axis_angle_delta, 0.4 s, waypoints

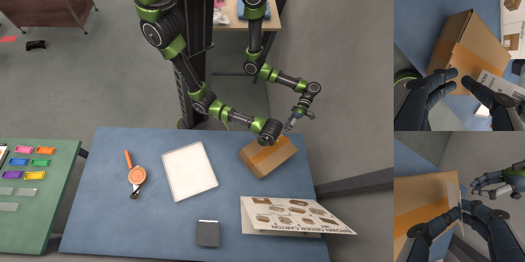R 552 107 1017, -3 72 -70, -2 70 72, 0, tips 0 -5 143, 12 7 146, -12 6 146. L 551 246 957, 25 -50 -83, 38 -74 56, 5, tips 0 12 145, 12 -11 147, -12 -11 147. Base. Camera 676 -423 1910, -37 20 -91, 52 85 -3

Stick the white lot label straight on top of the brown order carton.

right position: 0.1 -0.4 -3.3; rotation: 0.09 -0.87 0.49 0.4; gripper: 0.1; thumb: 0.0 1.4 -0.7; index: 0.0 -1.6 -0.8; middle: 0.0 -1.8 -0.9
left position: 0.0 -0.3 -0.1; gripper: 0.5; thumb: 0.0 0.0 0.0; index: 0.0 0.0 0.0; middle: 0.0 0.0 0.0
base: 0.0 0.0 0.0
